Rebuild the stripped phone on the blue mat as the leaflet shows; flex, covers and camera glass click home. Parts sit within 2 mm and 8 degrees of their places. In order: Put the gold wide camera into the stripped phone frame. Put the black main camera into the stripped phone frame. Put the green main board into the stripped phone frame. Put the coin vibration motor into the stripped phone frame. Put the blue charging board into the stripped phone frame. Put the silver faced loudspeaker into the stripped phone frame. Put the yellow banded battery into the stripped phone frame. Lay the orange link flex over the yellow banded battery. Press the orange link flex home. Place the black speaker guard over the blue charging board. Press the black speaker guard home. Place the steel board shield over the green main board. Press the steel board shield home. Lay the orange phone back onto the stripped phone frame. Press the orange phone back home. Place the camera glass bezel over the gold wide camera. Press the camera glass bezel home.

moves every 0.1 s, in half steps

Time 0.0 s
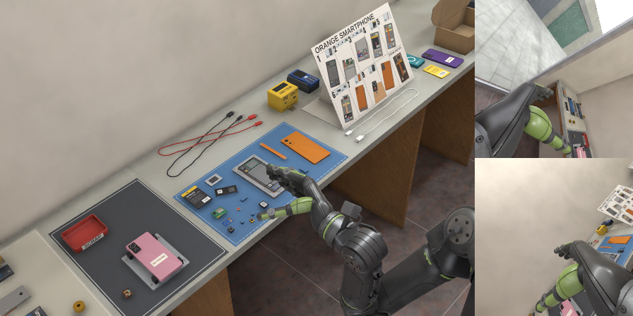C541 R497690437403504522522485597096t515488623i521606624m504606625r487607622l472604602e548768416 L509725333433504574570472565096t515512623i521394624m504394625r487393622l472396602e595777285

R502498500 L502498500
B502499497
B507495489
B513490479
B520485468
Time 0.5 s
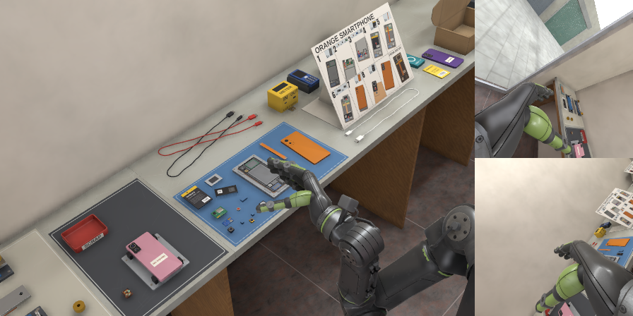C541 R497690443404503527526485595096t515488623i521606624m504606625r487607622l472604602e547768420 L504725340436504577573472562096t515512623i521394624m504394625r487393622l472396602e589777287

B527480458
B532475450
B536471442
B540468435
B543465429
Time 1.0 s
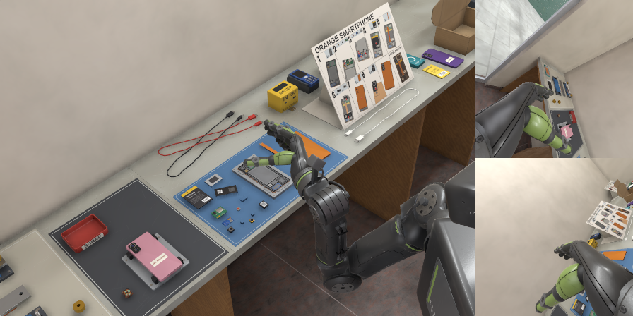C541 R495690480412504547546485588096t515488623i521606624m504606625r487607622l472604602e539768444 L479725377454504589585472545096t515512623i521394624m504394625r487393622l472396602e555777306

B546463426
B547461423
B548460421
B548460421
B547462424
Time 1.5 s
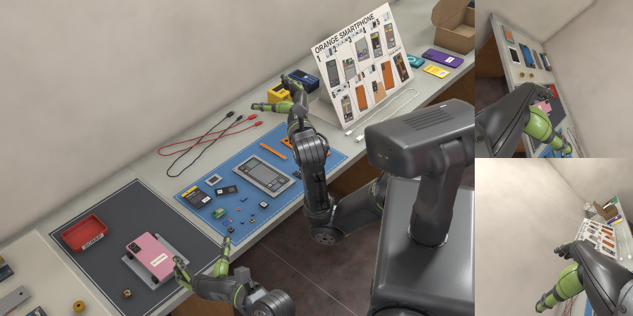C541 R503691524427504568567485572096t515488623i521606624m504606625r487607622l472604602e538768481 L461725429479504598594472521096t515512623i521394624m504394625r487393622l472396602e512777344

B545464427
B542466431
B538469437
B534472444
B530477453
